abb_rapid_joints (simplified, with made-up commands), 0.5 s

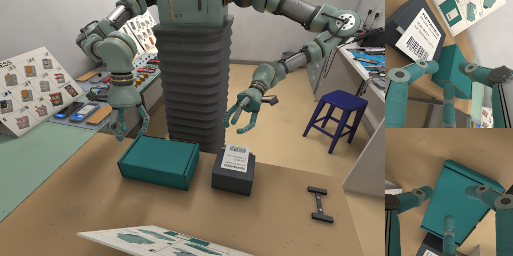R joints 68 12 -69 78 90 -112 -79, 605 -40 166, 24 1 -97, -97 10 -24, 54, tips 0 -35 146, 30 17 147, -30 18 147. L joints 39 71 -91 126 -30 -49 -52, 452 264 140, 86 -34 -38, 41 2 91, 35, tips 0 25 147, 22 -13 147, -23 -13 147. Torso joints 484. Base. Camera 1014 316 555, -75 -27 -61, -30 95 -4
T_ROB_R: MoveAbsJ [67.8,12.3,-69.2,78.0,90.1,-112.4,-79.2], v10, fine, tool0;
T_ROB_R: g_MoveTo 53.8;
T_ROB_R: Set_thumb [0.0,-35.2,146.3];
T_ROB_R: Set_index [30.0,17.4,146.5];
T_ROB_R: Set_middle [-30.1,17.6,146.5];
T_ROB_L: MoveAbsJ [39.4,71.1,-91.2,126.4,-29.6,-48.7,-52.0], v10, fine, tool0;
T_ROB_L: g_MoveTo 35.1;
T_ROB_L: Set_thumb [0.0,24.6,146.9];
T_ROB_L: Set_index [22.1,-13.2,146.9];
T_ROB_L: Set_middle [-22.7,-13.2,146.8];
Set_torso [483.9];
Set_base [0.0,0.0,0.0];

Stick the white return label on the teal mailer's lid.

T_ROB_R: MoveAbsJ [67.9,12.4,-69.1,77.9,90.1,-112.3,-79.4], v10, fine, tool0;
T_ROB_R: g_MoveTo 49.4;
T_ROB_R: Set_thumb [0.0,-33.3,146.8];
T_ROB_R: Set_index [28.3,16.0,146.7];
T_ROB_R: Set_middle [-28.3,16.2,146.7];
T_ROB_L: MoveAbsJ [23.0,67.4,-86.2,106.5,-71.9,-55.5,-19.0], v200, fine, tool0;
T_ROB_L: g_MoveTo 15.9;
T_ROB_L: Set_thumb [0.0,15.5,144.7];
T_ROB_L: Set_index [12.7,-6.9,144.0];
T_ROB_L: Set_middle [-13.2,-7.9,143.9];
Set_base [0.1,0.1,0.0];
